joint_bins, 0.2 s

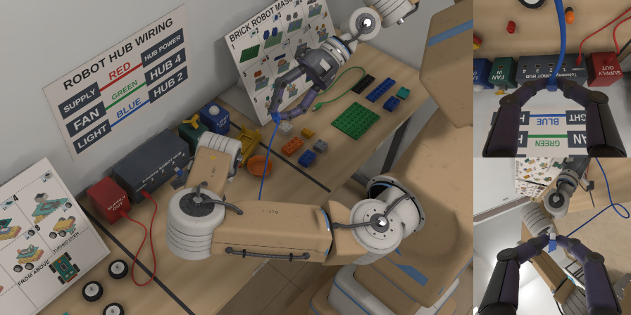R joints 128 5 -99 101 -16 6 -31, 321 196 415, 8 89 -46, -41 -39 -82, 6, tips 0 -11 146, 0 12 146. L joints 108 52 -116 117 -55 -31 60, 498 325 140, 62 0 -78, -3 100 -1, 8, tips 0 12 146, 0 -12 146. Torso joints 487. Base. Camera -134 737 1152, 45 -42 -78, -69 -73 -1

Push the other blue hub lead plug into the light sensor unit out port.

128 127 128 127 129 127 127 0 128 128 128 128 128 128 121 124 127 122 133 123 126 0 128 128 128 128 128 128 128 128 128 128
